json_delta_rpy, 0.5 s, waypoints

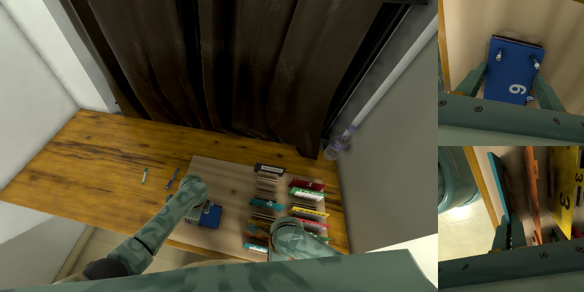R 189 -186 818, 0 0 -100, 95 -31 0, 4. L 344 49 792, 0 0 -100, 95 -31 0, 75. Base. Camera 96 -6 1541, 60 -5 -80, -9 -100 0

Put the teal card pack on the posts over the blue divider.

{"right": {"position": {"x": 0.4, "y": -0.1, "z": 0.6}, "grip": 0.00}, "left": {"position": {"x": 0.1, "y": -0.1, "z": -0.2}, "grip": 0.84}}
